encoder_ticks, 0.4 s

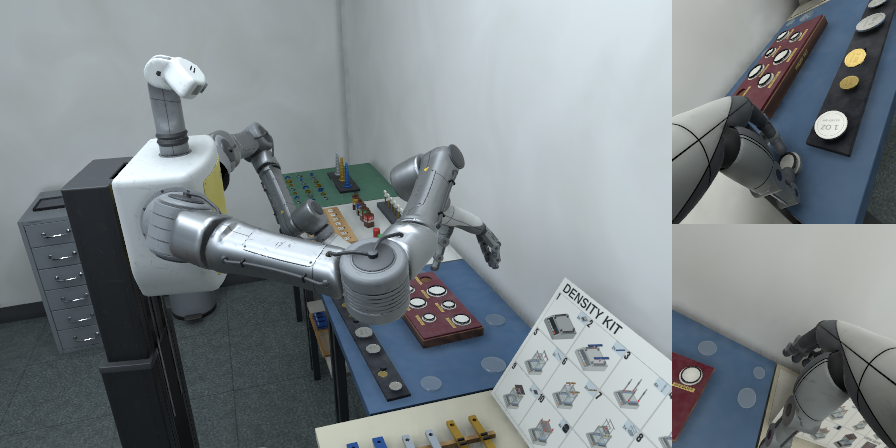R joints 72 50 -52 102 -125 87 -119, 647 -114 274, 0 0 -100, 100 0 0, 104, tips 9 -10 133, 25 112 135, 7 113 135, -11 113 131. L joints 23 83 -79 130 -9 -33 80, 419 297 14, 4 -2 -100, -89 46 -5, 9, tips 17 -33 122, 18 -69 124, 7 -47 71, -11 -45 62. Torso joints 776. Base. Camera 335 -1167 851, 4 91 -40, 100 -7 -6
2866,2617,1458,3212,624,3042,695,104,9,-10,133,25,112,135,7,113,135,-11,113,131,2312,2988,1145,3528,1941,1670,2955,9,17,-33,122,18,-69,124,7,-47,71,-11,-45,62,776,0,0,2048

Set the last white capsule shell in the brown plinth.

2866,2617,1458,3212,624,3042,695,104,9,-10,133,25,112,135,7,113,135,-11,113,131,2317,2995,1144,3537,1948,1668,2952,0,18,-41,119,20,-60,121,7,-48,68,-11,-45,61,776,0,0,2048
